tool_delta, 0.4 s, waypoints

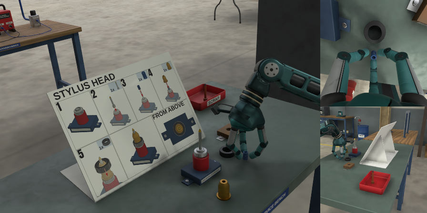R 201 564 837, 0 100 0, 88 0 48, 23, tips 0 -21 152, 17 10 151, -17 10 152. Camera 1448, -3 43 90, 100 8 0

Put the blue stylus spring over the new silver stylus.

R500500504500500500477t500509499i491495498m509495498
